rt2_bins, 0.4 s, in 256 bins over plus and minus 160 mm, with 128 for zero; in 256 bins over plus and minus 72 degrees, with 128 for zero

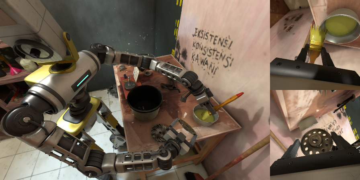R 566 73 881, 37 90 -22, -87 42 27, 100. L 681 192 933, 68 -15 -72, -5 97 -25, 40. Base. Camera 479 -292 1474, -30 66 -69, 94 33 -9

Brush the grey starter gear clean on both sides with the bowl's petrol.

0 128 128 128 128 128 128 46 91 81 126 101 139 139 186 128 128 128
